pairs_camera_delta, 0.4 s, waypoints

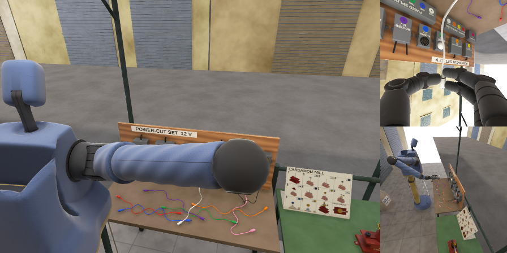R 83 157 1243, -32 -11 94, -94 16 -30, 3, tips 0 -16 159, 15 7 160, -15 13 161. Base. Camera 1197, -1 -89 -46

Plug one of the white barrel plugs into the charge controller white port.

position x=-124 y=-85 z=+9 rotation rx=+6.5 ry=-22.4 rz=-6.6 grip=-3 thumb thumb_x=+0 thumb_y=+9 thumb_z=-5 index index_x=+0 index_y=-7 index_z=-4 middle middle_x=+0 middle_y=-8 middle_z=-4 | base forward=+0 left=+0 turn_left=+0.0
